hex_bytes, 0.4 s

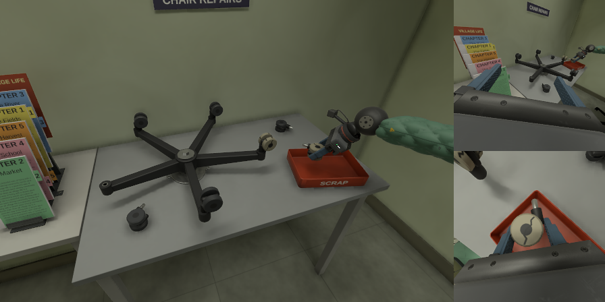R 329 503 657, -52 80 31, 50 -1 87, 57. L -560 265 205, 45 7 89, 88 12 -46, 110. Base. Head -12 37. Camera 599, 0 61 80, 100 0 0

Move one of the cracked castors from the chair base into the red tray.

672804A0D7F37FD81A919800800800800800800000800800800800800
